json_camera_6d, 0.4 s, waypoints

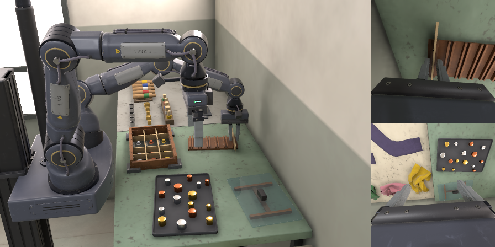R 24 21 1067, 3 90 43, -13 -42 90, 110. L 205 58 1748, 3 90 43, -100 2 3, 16. Base. Camera 840, -3 -90 -43
{"right": {"position": [0.024, 0.021, 1.067], "rotation": [-0.991, 0.081, -0.108, -0.132, -0.422, 0.897], "gripper": 0.110}, "left": {"position": [0.205, 0.058, 1.748], "rotation": [-0.018, 0.428, -0.903, -0.999, 0.016, 0.028], "gripper": 0.016}, "base": [0.000, 0.000, 0.000]}

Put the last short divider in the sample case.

{"right": {"position": [0.024, 0.021, 1.066], "rotation": [-0.991, 0.082, -0.108, -0.132, -0.421, 0.897], "gripper": 0.110}, "left": {"position": [0.205, 0.058, 1.749], "rotation": [-0.018, 0.428, -0.904, -0.999, 0.017, 0.028], "gripper": 0.000}, "base": [0.000, 0.000, 0.000]}
